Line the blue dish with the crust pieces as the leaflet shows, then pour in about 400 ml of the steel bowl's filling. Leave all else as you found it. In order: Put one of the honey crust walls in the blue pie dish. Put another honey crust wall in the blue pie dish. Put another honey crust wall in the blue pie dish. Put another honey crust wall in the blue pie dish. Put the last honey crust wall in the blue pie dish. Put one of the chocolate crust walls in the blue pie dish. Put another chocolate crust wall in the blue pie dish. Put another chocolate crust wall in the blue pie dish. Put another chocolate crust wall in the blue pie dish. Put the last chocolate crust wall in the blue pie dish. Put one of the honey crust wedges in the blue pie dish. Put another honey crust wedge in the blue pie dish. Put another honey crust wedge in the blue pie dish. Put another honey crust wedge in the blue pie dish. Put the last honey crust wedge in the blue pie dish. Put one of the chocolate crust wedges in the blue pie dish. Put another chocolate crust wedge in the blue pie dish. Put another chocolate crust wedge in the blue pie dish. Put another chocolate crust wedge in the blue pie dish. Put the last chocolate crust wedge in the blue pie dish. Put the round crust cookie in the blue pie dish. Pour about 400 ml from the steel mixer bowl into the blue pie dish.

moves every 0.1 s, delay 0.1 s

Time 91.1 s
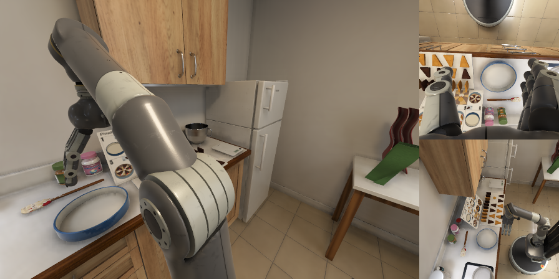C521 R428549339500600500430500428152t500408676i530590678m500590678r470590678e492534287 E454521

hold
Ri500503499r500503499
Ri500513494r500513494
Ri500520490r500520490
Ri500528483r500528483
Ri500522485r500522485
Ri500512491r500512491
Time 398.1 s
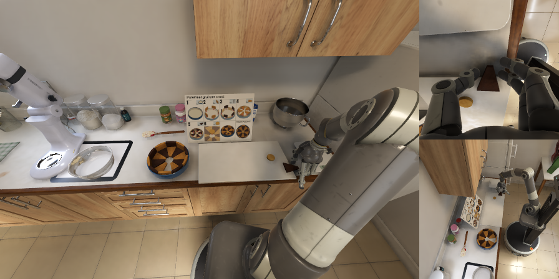C547 R619665354492600500499500400034t500470676i530527678m500528678r470622659e576536291 E511547

Rt500504499r500502498
Rt500506498i500496499m500495499r500498501
Rm500495498r500494505
Rt500507498i500495498m500493498r500492506
R500499500r500494504
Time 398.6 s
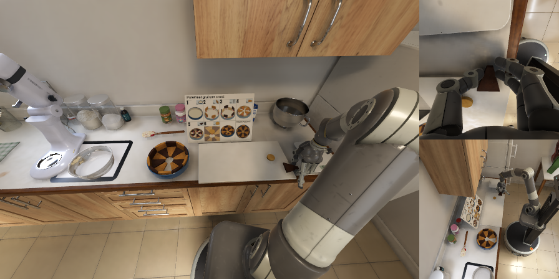C547 R619665354492600500499500400023t500477675i530519677m500523678r470617664e575536291 E511547

R500496500m500492498r500496503
R500490500t500506498i500498500r500499501
R500484500m500491498
R500481500t500507498
R499482500i500499500m500490497e497495490
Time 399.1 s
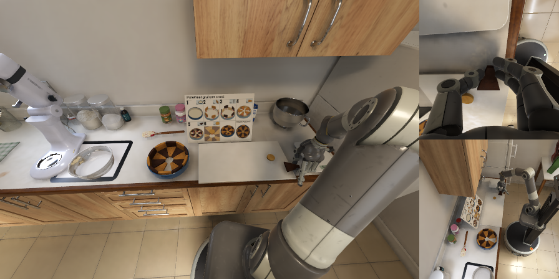C547 R619661354492600500499500400022t500478675i530515676m500523678r470608670e574535290 E511547

R500486500i500498500m500489497
Rt500507498r500499500
Rt500508497m500488496
Ri500499499r500499500
Rt500509497i500499499r500495503
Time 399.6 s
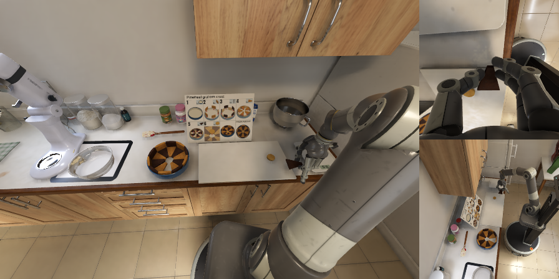C547 R619655354492600500499500400021t500478675i530513676m500523679r470607671e573534287 E511547

Rr500508495
Rr500508495
Rm500487496
Rr500503497
Rr500503497
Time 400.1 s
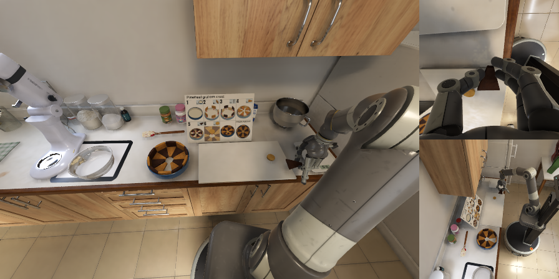C547 R619655354492600500499500400021t500479675i530512675m500523679r470613666e573534287 E511547

Rr500505496
Rr500507494
hold
hold
hold
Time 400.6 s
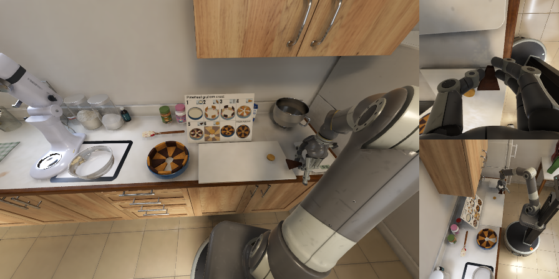C547 R619655354492600500499500400021t500479675i530512675m500523679r470620660e573534287 E511547

R494489500500498500500
R486480500500496500500
R469484501500492499500
R452494502500488498500
R444499502499486498500
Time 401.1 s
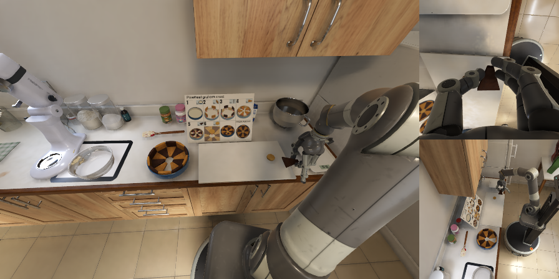C547 R608649354493600499508500400021t500479675i530512675m500523679r470621660e568531284 E511547

R441499501499485498500
R442500501499484499500
R442500502499484499500
R442500502500485499500
R442500501500485499500
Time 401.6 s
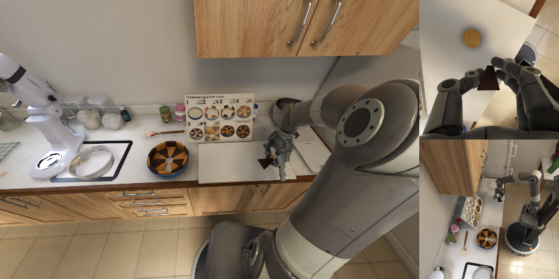C547 R576649355498600497537498407021t500479675i530512675m500523679r470621660e556527277 E511547

R442500501500485498500
R442500502500485498500
R441500502500485499500
R442500502500485499500
R443500502501485499500
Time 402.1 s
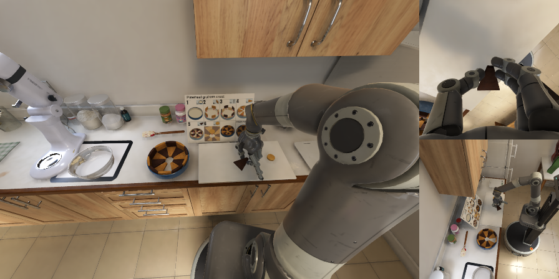C547 R543649356503600497562496422021t500479675i530512675m500523679r470621660e548525275 E511547

R442500501501485499500
R442500501501485499500
R442500502501485500500e494504514
R442500502501485500500
R443500501501485499500
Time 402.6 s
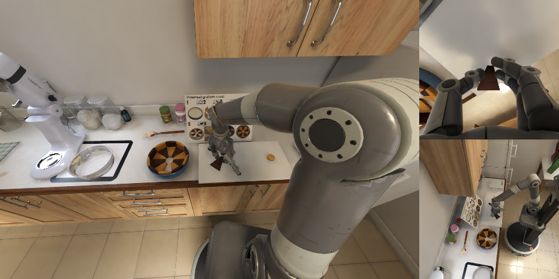C547 R511649357506600500582495443021t500479675i530512675m500523679r470621660e543527280 E511547

R442500500501485499500
R441500501501485499500
R442500502501485500500
R442500502502485500500
R443500501502485500500
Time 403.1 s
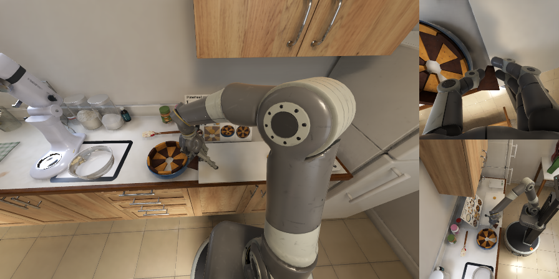C547 R478649357508600504595493470021t500479675i530512675m500523679r470621660e534531292 E511547

R443500501502485500500
R444500501502485500500e476517521
R447500501502486500500e476517519
R458501500502489500500e479514513
R470502500501492500500
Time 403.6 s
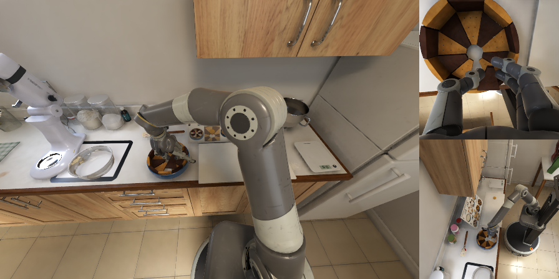C547 R448649358508599509600492497021t500479675i530512675m500523679r470621660e521540303 E511547

R484502500501495501500
R493502501
hold
R500500500
hold
hold
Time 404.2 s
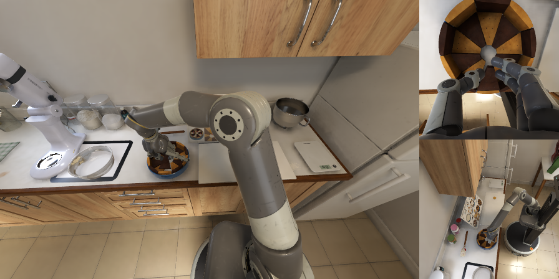C547 R441650358507599511600493503021t500479675i530512675m500523679r470621660e515544306 E511547

hold
R500503499
R500507498501500500500
R500512498
R500515499
R501517498
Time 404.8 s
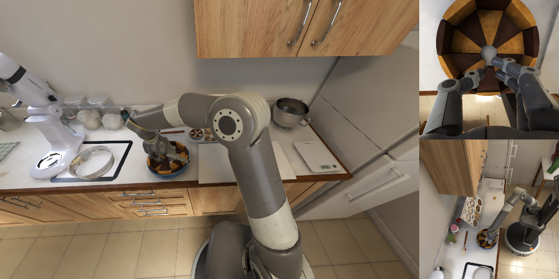C547 R441654358507599512600493503021t500479675i530512675m500523679r470621660e515544306 E511547

R501516497
R500512497
R500510497
R501507498
R500504499
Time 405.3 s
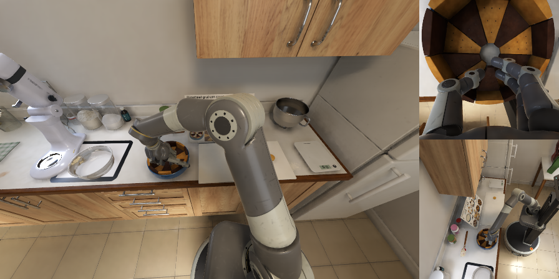C547 R441662356507599511600493503021t500479675i530512675m500523679r470621660e513546308 E511547

R500502499r500502498
hold
Rr500502499
hold
Rr500501500
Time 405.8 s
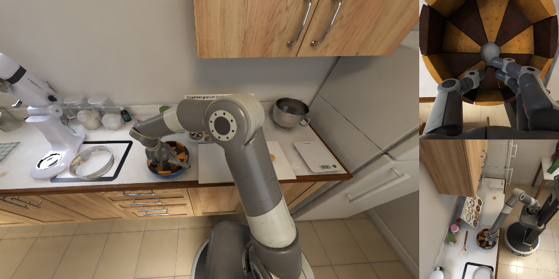C547 R441662356506599512600493503021t500479675i530512675m500524679r470624658e513546308 E511547

Rr500503498
Rt500506498m500490497r500502498
Rt500502499m500496499r500499500
Rt500499500i500501500m500501500
Rt500497500i500502500m500502500r500502498
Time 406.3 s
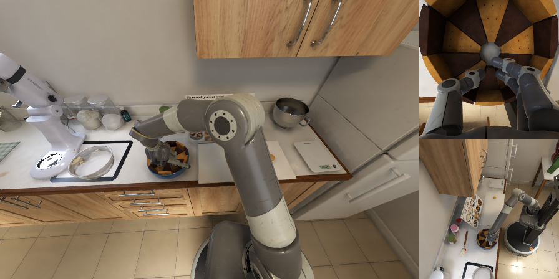C547 R441662356506599512600493503022t500479675i530512675m500525679r470622660e513546308 E511547

Rt500496500i500504500m500502499r500503497
Rt500495500i500505500m500503499r500503497
R500501499t500489501i500512501m500506499r500505496
Rt500487502i500512502m500503500r500505496
Rt500487502i500510502m500501500
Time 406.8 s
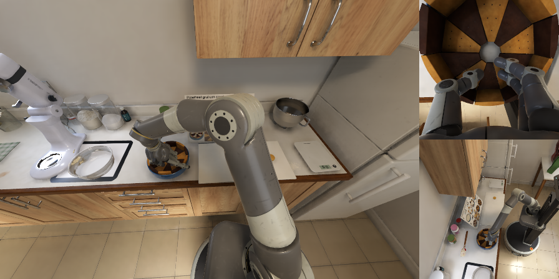C547 R441662356507599512600493503032t500475674i530521676m500530678r470620661e513546308 E511547

Rt500488502i500506502m500499500r500503497
R500500500t500490502
R500492500m500499500
R500482500500498500500t500494502
R499474500500491499500t500502500
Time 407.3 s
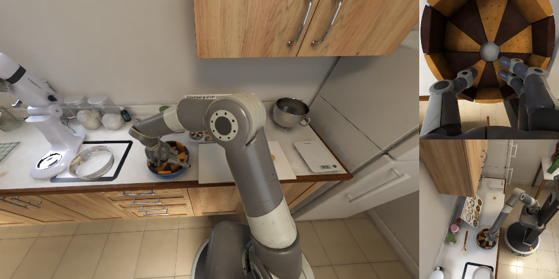C547 R441658356506599512600493504044t500462676i530529678m500530678r470624657e515545306 E511547

R499474501500482499500t500506500
R498482502499471499500e511497500
R498491502499463498500e511500505
R497495502500460498500t500502499e510501506
R496497501500459498500
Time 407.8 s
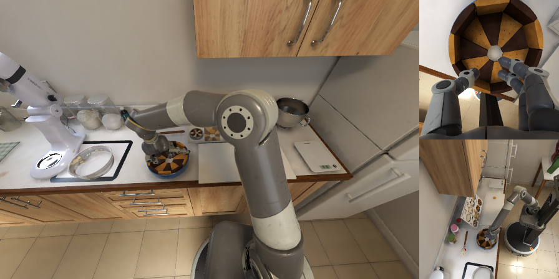C547 R440650357502599513585491551039t500467676i530529678m500530678r470625657e519543305 E511547

R498498502500459498500
R498499502500459499500
R497500502500459499500
R497500502501459499500e512505512
R497500503502459499500
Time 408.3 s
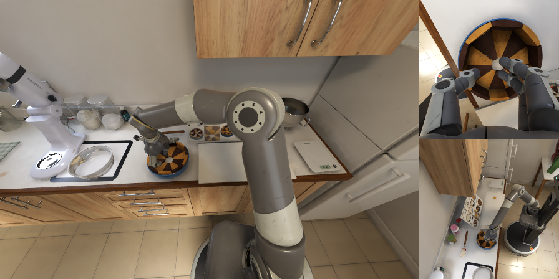C547 R438649358495599513522488597038t500468676i530529678m500530678r470625657e524544309 E511547

R498500503501459499500
R497499502501459499500
R497500502501459500500e513511514
R497500502502459500500
R498500503502459501500
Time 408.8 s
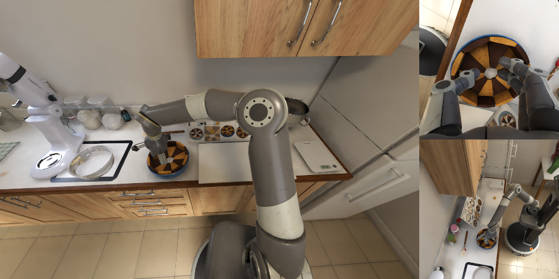C547 R436649359487599508445486582038t500468676i530529678m500530678r470625657e531548316 E511547

R497500503501459501500
R497501503501459500500e508517519
R497500503501459501500
R497500503501459501500
R497500503501459501500
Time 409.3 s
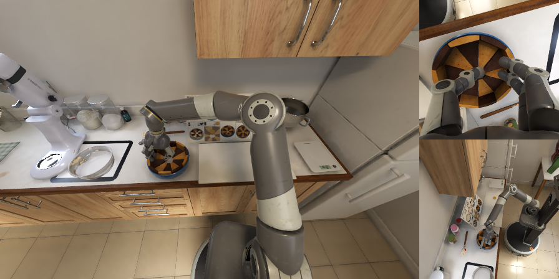C547 R434649360482598498403483517038t500468676i530529678m500530678r470625657e536556325 E511547

R495500502501459502500
R496501503500460502500e495520514
R497500503500461501500e491520512
R496500503500461501500
R496500502500461502500
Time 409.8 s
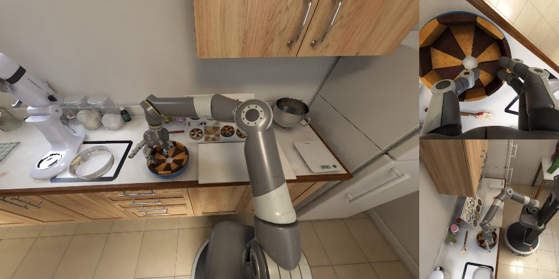C547 R432649362486598486420480443038t500468676i530529678m500530678r470625657e533566332 E511547

R496501502500461502500e483517508
R496501503499461501500e480518506
R496501503499461501500e476514502
R495501501499461501500e474510498
R496501501499468501500e476507497
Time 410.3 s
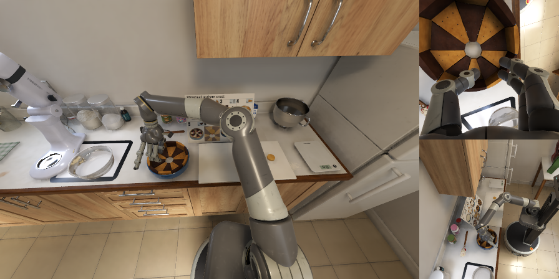C547 R430649363496597477482477404038t500468676i530529678m500530678r470625657e523574336 E511547

R497501501500476500500e482505497
R499502501500485500500
R499501500500492500500
hold
R500500500
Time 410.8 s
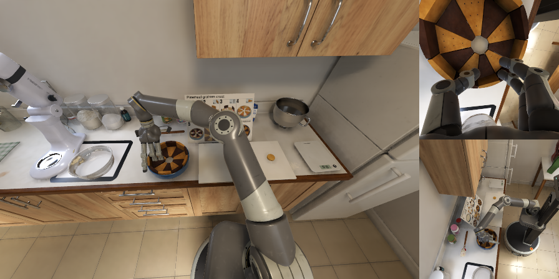C547 R429650363504597476515476404038t500468676i530529678m500530678r470625657e515577335 E511547

hold
hold
R500505500
R501511500
R501516500
R501518500
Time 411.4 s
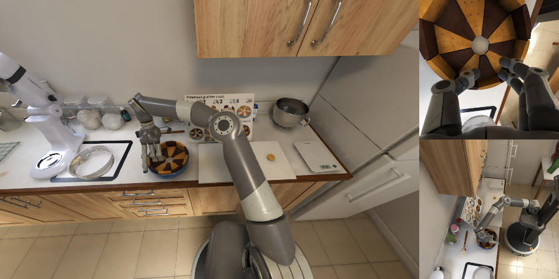C547 R429652363504597477515476404038t500468676i530529678m500530678r470625657e515578335 E511547

R501517500
R501512500
R501507500
R500503500
R500501498
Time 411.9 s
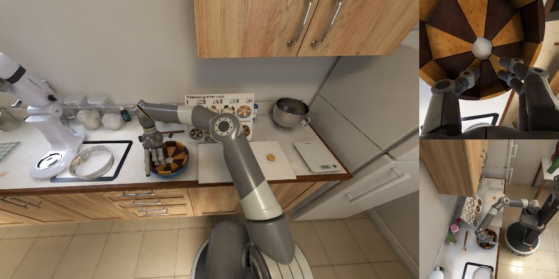C547 R430660363504597476515476404038t500468676i530529678m500530678r470625657e515581337 E511547

R501500495
R501499494
R501499495
R501500497
hold
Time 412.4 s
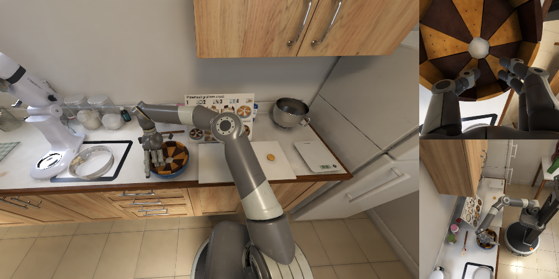C547 R430660361504597477515476404038t500468676i530529678m500530678r470625657e516580337 E511547

R500497502
R499494504
R499488505
R499483505
R500487503
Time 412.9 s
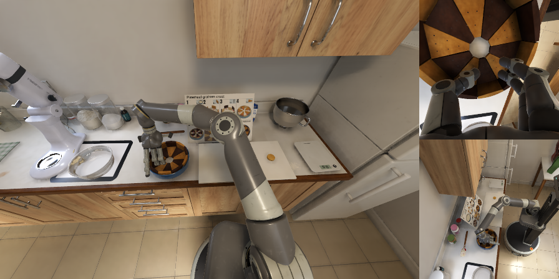C547 R430657362504597476515476404038t500468676i530529678m500530678r470625657e516580336 E511547

hold
hold
R502492499499500500500
R506484499497500499500
R516486498490500498500
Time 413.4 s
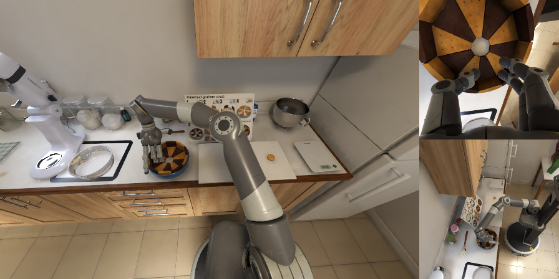C547 R430653363504597476515476404038t500468676i530529678m500530678r470625657e515578335 E511547

R525494497484500497500e505511507
R525500499485500498500
R518502498488500498500
R509502498493500498500e501512505
R503504499e502511505
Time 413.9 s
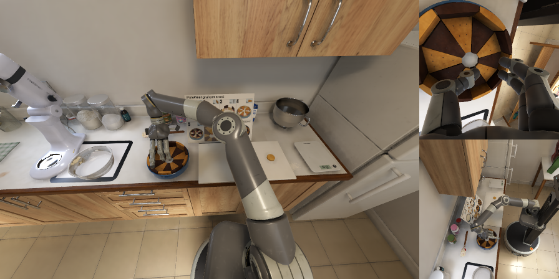C547 R440649362507589455514455412038t500468676i530529678m500530678r470625657e517581337 E511547

R503509500
R501514499499500500500
R500517500
R500519500
R500517500
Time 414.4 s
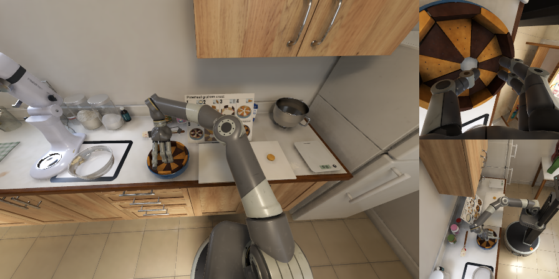C547 R441655361508588452514452413038t500468676i530529678m500530678r470625657e518586340 E511547

R500513499
R496507498
R493502496
R493500498
R496500502
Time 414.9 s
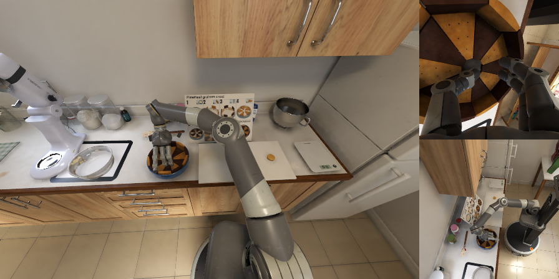C547 R440661360508588452514452414038t500468676i530529678m500530678r470625657e517589340 E511547

R500500507
R502499509
R505499509e501506502
R508500508e506507504
R510500505e510503504
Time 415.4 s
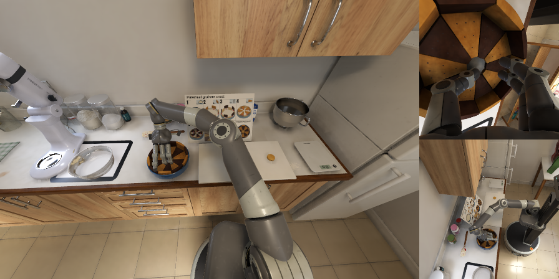C547 R440661364507588452514452413038t500468675i530529678m500530678r470625657e515591341 E511547

R510500500t500500501
R510501496t500499501
R509500494
R506499491
R503499489
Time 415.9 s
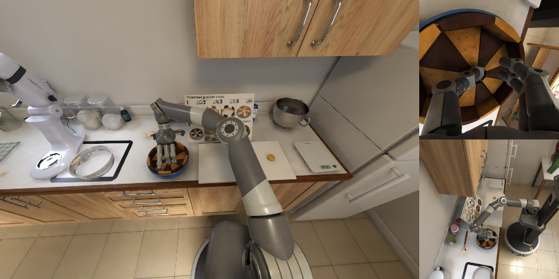C547 R445661363507588453514452413037t500469676i530529678m500530678r470625657e522591342 E511547

R499500490
R495500491
R492500493
R490500496
R490500499
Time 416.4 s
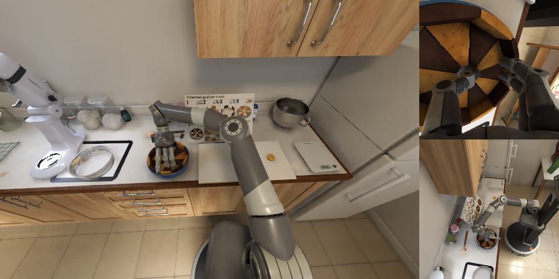C547 R444661358508588453514452413038t500468676i530529678m500530678r470625657e524589342 E511547

R490500502
R492500506
R495500508
R501499507
R506497505
